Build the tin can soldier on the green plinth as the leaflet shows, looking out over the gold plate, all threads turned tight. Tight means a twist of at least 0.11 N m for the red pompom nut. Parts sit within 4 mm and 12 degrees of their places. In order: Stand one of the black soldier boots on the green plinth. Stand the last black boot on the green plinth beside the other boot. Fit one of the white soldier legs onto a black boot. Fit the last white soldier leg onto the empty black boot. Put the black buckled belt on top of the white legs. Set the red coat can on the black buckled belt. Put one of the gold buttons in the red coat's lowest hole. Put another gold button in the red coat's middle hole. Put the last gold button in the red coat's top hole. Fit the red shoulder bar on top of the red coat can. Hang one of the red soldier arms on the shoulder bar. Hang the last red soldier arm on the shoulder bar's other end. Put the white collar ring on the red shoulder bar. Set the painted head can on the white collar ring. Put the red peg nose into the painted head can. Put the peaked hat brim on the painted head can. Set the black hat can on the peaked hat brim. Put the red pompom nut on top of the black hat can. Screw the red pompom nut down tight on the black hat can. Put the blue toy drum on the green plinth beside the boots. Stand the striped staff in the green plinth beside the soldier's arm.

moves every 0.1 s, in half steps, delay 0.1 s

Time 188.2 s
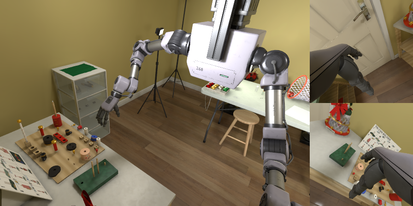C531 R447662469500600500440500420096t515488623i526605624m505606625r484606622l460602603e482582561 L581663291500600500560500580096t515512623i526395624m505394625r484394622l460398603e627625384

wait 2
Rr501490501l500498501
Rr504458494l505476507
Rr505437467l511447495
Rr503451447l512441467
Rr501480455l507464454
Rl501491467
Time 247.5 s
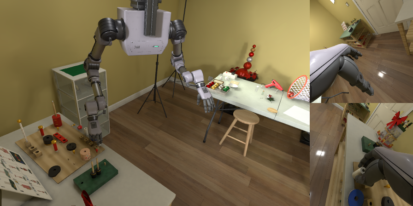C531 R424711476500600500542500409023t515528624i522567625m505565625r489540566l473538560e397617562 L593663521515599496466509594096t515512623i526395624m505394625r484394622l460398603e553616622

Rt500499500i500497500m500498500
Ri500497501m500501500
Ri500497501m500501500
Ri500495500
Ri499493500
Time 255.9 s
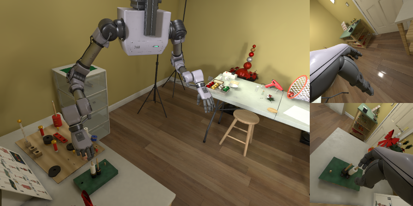C531 R427679418500600506568504427035t515522624i523572626m505572625r489540566l473538559e386617509 L594663521514599496466509594096t515512623i526395624m505394625r484394622l460398603e553616622

R463520593512442494500
R460528605512438494500
R458532609512440494500
R456534611512442496500
R456536611512446496500
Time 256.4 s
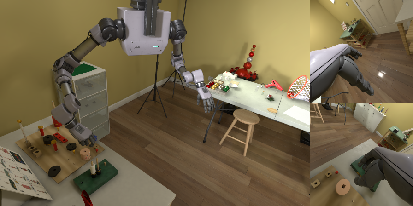C531 R418684444498599515596506474035t515522624i523572626m505572625r489540566l473538559e371603511 L593663521514599496466509594096t515512623i526395624m505394625r484394622l460398603e553616622

R458538613512450496500
R456538613510452496500
R456536611508456496500
R454536613508460496500
R458532603508466498500
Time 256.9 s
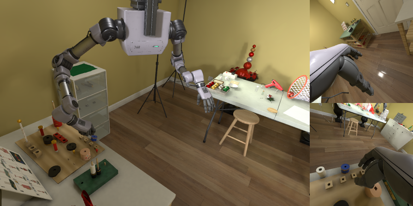C531 R405695478492597521597502525035t515522624i523572626m505572625r489540566l473538559e367600521 L593663521515599496466509594096t515512623i526395624m505394625r484394622l460398603e553616622

R463528591506472500500
R474524565504482500500
R485524538
R493520516502498500500
R498510506
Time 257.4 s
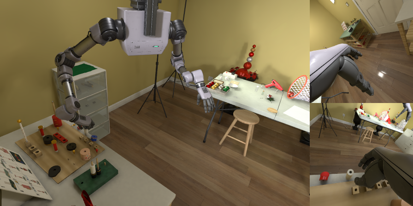C531 R397702496489597523591500542035t515522624i523572626m505572625r489540566l473538559e369602529 L593663521515599496466509594096t515512623i526395624m505394625r484394622l460398603e553616622

hold
hold
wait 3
R502500498
hold
hold
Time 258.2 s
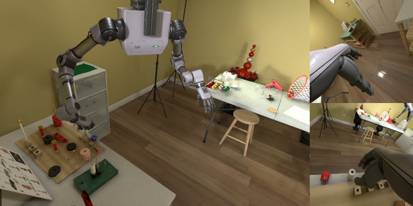C531 R397703496489597524591500542035t515522624i523572626m505572625r489540566l473538559e369602529 L593663521515599496466509594096t515512623i526395624m505394625r484394622l460398603e553616622

hold
R498512506
R494526514
R493534520
R491536520
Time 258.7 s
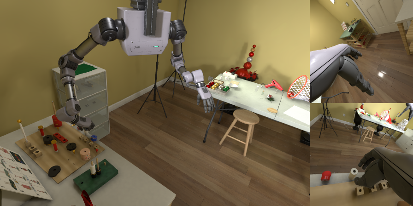C531 R396707499489596524591500542035t515522624i523572626m505572625r489540566l473538559e372606531 L593663521515599496466509594096t515512623i526395624m505394625r484394622l460398603e553616622

R491532518
R494522514
R496512506
R500504502
hold
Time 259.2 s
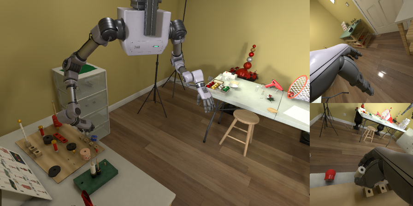C531 R395713502489596524591500542035t515522624i523572626m505572625r489540566l473538559e375609532 L593663521515599496466509594096t515512623i526395624m505394625r484394622l460398603e553616622

Rt500501500i500496499m500499500
Rt500505500i499493499m500495500
hold
Rt500504500i500496500m500495500
Rt500504500i500496500m500495500
Ri500496500m500495500
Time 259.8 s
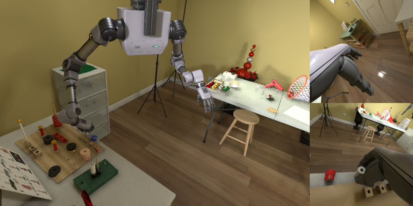C531 R395713502489596524591500542024t515527624i522565625m505566625r489540566l473538559e375609532 L593663521515599496466509594096t515512623i526395624m505394625r484394622l460398603e553616622

Rt500504500i500496500m500495500
Rt500499500i500501500m500495500
Rt501504499i500499499m500499499
Rt501512497i500495499m500497498r500500498l500500498
Rt502519495i499492498m500494497r500500497
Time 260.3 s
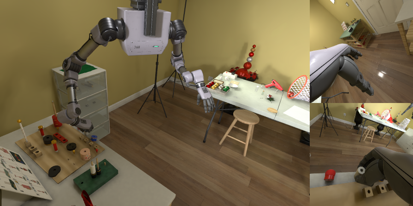C531 R395713502489596524591500542019t515528624i522562625m505562625r489540566l473538559e375609532 L593663521515599496466509594096t515512623i526395624m505394625r484394622l460398603e553616622

Rt501514496i499493498m500494497r500500497l500500497
Ri499492497m500493497r500500497
Rt501514496r500500497l500500498
Rr500500497l500500498
Rt501515496r500501497l500500498
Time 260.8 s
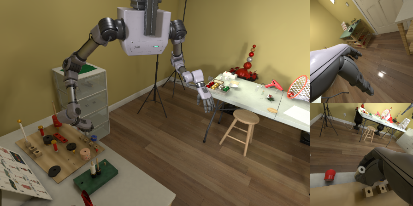C531 R395713502489596524591500542017t515530624i522562625m505562625r489540561l473538555e375609532 L593663521515599496466509594096t515512623i526395624m505394625r484394622l460398603e553616622

Rr500501497l500501498
R500496500t502516495i499492498m500492497l500501498
R498480498r500501498l500501498
R500462494t502517495l500501498
R513452466500506500500i499491497r500501499
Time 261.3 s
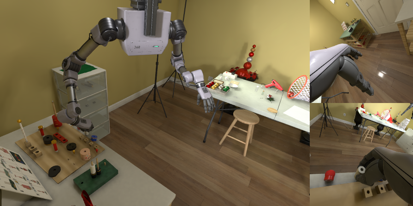C531 R395710501489597524591500542017t515530624i522562625m505562625r488542557l473539552e372605532 L594663521515599496466509594096t515512623i526395624m505394625r484394622l460398603e553616622

R530448433500514498500r500501499l500501499
R541448409500518498500t502518494i499490497m500491497
R545450401500520500500t502519494
R550452398500520500500
R550454394500522500500m500491496
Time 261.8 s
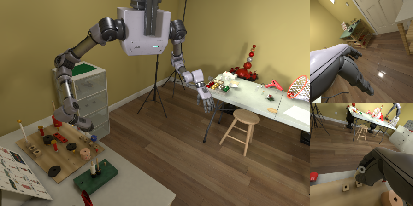C531 R403697484492597525595500530016t515530624i522562625m505562625r488543555l472540551e369602522 L593663521515599496466509594096t515512623i526395624m505394625r484394622l460398603e553616622

R550458398500522500500
R552460396500522498500
R554460396498522498500
R556460394498522500500
R556462396500522500500
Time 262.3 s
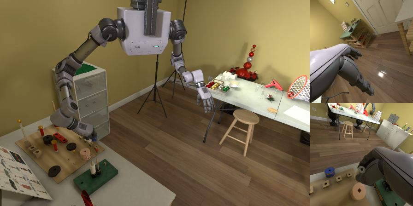C531 R417685454498597526599499510016t515530624i522562625m505562625r488543555l472540551e376608508 L593663521515599496466509593096t515512623i526395624m505394625r484394622l460398603e552616622

R556464396500522500500
R556464396500524500500
R553468404498522500500
R549472416498520502500
R540480435500516502500
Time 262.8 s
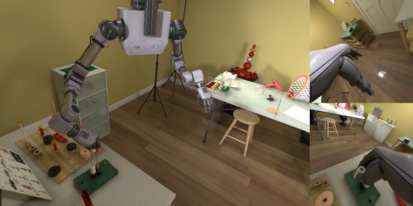C531 R434674424504597526599499487016t515530624i522562625m505562625r488543555l472540551e397616489 L594663521515599496466509593096t515512623i526395624m505394625r484394622l460398603e552616622

R523498463500510500500
R508514486
hold
R500504500498500500500
hold
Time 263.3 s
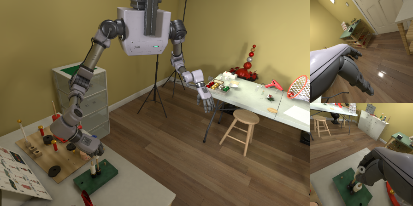C531 R438674417505596526598500481016t515530624i522562625m505562625r488543555l472540551e402617485 L594663521515599496466509594096t515512623i526395624m505394625r484394622l460398603e553616622

hold
hold
R500502500
R500506500500500496500
R500508500500500494500
R498510500
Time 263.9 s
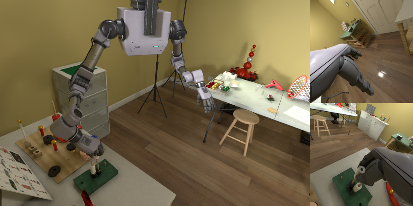C531 R438675417507597525598498481016t515530624i522562625m505562625r488543555l472540551e402617485 L594663521515599496466509594096t515512623i526395624m505394625r484394622l460398603e553616622

R500510500
R500508500
R500508500
R500508500
R500508500t501518494i499489496
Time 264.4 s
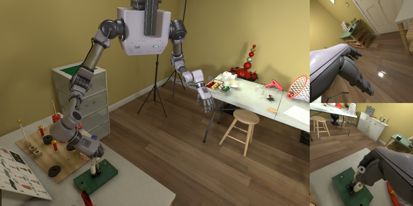C531 R438678417508596525598497481016t515530624i522562625m505562625r488543555l472540551e403617485 L593663521515599496466509594096t515512623i526395624m505394625r484394622l460398603e553616622

hold
hold
hold
R500524500
R500548498
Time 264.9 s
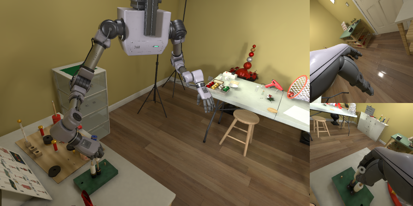C531 R438679417508596525598497481016t514530624i522561625m505561625r488543555l472540551e403617485 L593663521515599496466509594096t515512623i526395624m505394625r484394622l460398603e553616622

R502564500
R500570500500500500500
R500558500
R500540500
R500520500
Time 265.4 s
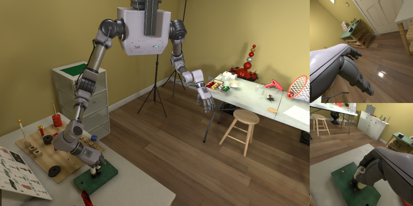C531 R438694417508596526598497481016t514530624i522561625m505561625r488543555l472540551e413618480 L594663521515599496466509594096t515512623i526395624m505394625r484394622l460398603e553616622

hold
hold
hold
Rt502515495i499492497m500493497
Rt501506499i500497499m500497499
Rt500499500i500501500m500501500
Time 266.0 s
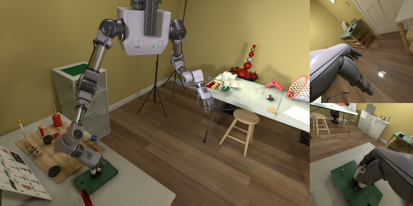C531 R438697417508596526598497481016t514530624i522561625m505561625r488543555l472540551e414618479 L593663521515599496466509594096t515512623i526395624m505394625r484394622l460398603e553616622

hold
Ri500501500m500501500
Rt500499500m500501500
Rt500498500i500502500m500503500
Rt500494500i501507500m500507500r500499503l500499502
Rt500494500i501508500m500508500r500498506l500499504
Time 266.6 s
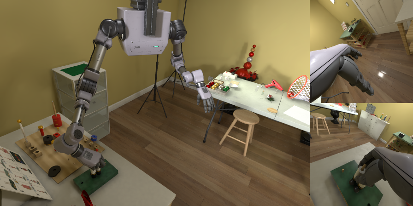C531 R438697417508596526598497481023t514526624i522564625m505565625r488543556l472540551e414618479 L593663521515599496466509594096t515512623i526395624m505394625r484394622l460398603e553616622

Rt501496500r500497507l500499504
Rr500499506l500499505
Rr500500504l500499504
R500498498r500500503l500499503
R498482494
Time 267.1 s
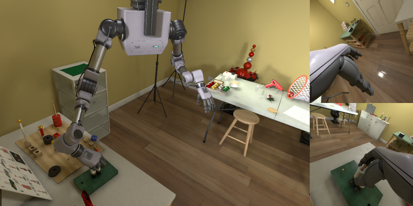C531 R438697417508596526598497481035t515521624i523572625m505572625r489540565l473538558e414618479 L593663521515599496466509594096t515512623i526395624m505394625r484394622l460398603e553616622

R496462490t500499500i500502500m500502500l500500501
R494452490500502500500t500495500i501505500m500505500
R494452492502504500500t500492500i501508500m500508500
R492456498502510500500t500490500i501510500m500510500
R488460504500516502500t500489500i501511500m500510500
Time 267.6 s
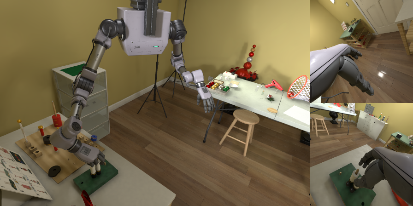C531 R437685415509596526597497477051t515514624i523580625m505581625r489540566l473538559e407617482 L594663520515599496466509594096t515512623i526395624m505394625r484394622l460398603e553616622

R484464513500522504500t500490500i501509500m500509500
R477462517500528504500
R469462525502538504500t500497500
R465466531502548504500
R461474539502554506500
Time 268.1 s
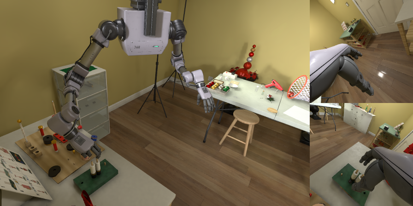C531 R430675420511597523585502448070t515504624i524589625m505589625r489540566l473538559e386613497 L593663521514599496466509594096t515512623i526395624m505394625r484394622l460398603e553616622

R461482541500554506500
R461488541500554506500
R465496539502550506500
R469500535502548506500
R469502533500546506500
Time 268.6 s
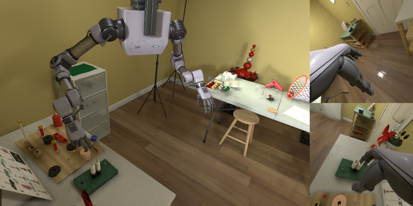C531 R420672431514597517551507414070t515504624i524589625m505589625r489540566l473538559e366597513 L593663521514599496466509594096t515512623i526395624m505394625r484394622l460398603e553616622

R471504533500542504500
R471506533502542504500
R471506533502542506500
R471506533500544506500
R475504527500538504500
